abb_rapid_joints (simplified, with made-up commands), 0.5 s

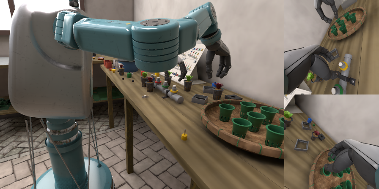R joints 89 64 -62 105 -115 76 -142, 590 -341 932, 0 0 -100, 100 0 0, 30, tips 15 24 125, 24 69 125, 6 69 125. L joints 97 2 -84 85 57 -67 45, 544 -126 872, 0 0 -100, -75 66 0, 45, tips 15 -18 124, 24 -77 125, 6 -78 125. Torso joints 187. Base. Camera 102 -825 1078, 34 87 -34, 93 -36 1
T_ROB_R: MoveAbsJ [88.9,64.5,-62.5,104.9,-115.5,75.7,-141.6], v10, fine, tool0;
T_ROB_R: g_MoveTo 29.9;
T_ROB_R: Set_thumb [15.2,24.3,124.6];
T_ROB_R: Set_index [23.8,69.1,125.2];
T_ROB_R: Set_middle [6.1,69.1,125.0];
T_ROB_L: MoveAbsJ [96.6,2.3,-84.2,84.7,56.9,-67.2,44.8], v10, fine, tool0;
T_ROB_L: g_MoveTo 44.6;
T_ROB_L: Set_thumb [14.9,-18.0,124.3];
T_ROB_L: Set_index [24.0,-77.4,125.3];
T_ROB_L: Set_middle [6.5,-77.7,124.7];
Set_torso [186.7];
Set_base [0.0,0.0,0.0];

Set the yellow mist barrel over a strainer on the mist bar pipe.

T_ROB_R: g_MoveTo 29.7;
T_ROB_R: Set_thumb [15.3,24.3,125.1];
T_ROB_R: Set_index [23.8,69.3,125.1];
T_ROB_R: Set_middle [6.1,68.4,124.9];
T_ROB_L: MoveAbsJ [99.0,13.7,-83.0,94.7,53.4,-77.3,61.4], v200, fine, tool0;
T_ROB_L: g_MoveTo 46.9;
T_ROB_L: Set_thumb [15.0,-16.3,124.3];
T_ROB_L: Set_index [24.0,-77.7,125.2];
T_ROB_L: Set_middle [6.5,-77.7,125.7];
Set_base [0.0,0.1,0.0];
